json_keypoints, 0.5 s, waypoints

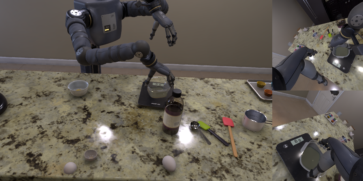R 682 -219 83, 0 0 -100, 57 82 0, 96, tips 16 -17 121, 21 102 125, 4 99 125, -13 98 121, -27 92 108. L 594 -105 248, 0 0 -100, -100 0 0, 96, tips 15 12 123, 21 -106 124, 4 -106 125, -13 -107 122, -28 -104 102. Camera 1123 -954 617, -51 65 -56, 77 64 4
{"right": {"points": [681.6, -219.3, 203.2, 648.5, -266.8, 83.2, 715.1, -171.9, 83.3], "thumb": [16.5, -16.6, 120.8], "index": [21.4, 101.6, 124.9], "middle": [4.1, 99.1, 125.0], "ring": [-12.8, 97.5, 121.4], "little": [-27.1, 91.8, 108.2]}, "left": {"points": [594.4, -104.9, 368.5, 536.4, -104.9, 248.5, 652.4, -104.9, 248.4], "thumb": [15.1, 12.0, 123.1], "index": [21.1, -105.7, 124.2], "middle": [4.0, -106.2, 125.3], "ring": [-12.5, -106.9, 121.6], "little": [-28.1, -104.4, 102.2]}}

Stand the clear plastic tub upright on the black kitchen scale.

{"right": {"points": [687.1, -217.4, 191.1, 656.6, -261.6, 71.2, 718.3, -174.1, 71.0], "thumb": [15.4, -12.5, 121.8], "index": [21.3, 95.4, 126.4], "middle": [4.1, 96.6, 125.2], "ring": [-12.7, 95.4, 121.6], "little": [-27.3, 94.5, 106.7]}, "left": {"points": [594.3, -104.9, 368.6, 536.2, -104.9, 248.6, 652.2, -104.9, 248.5]}}
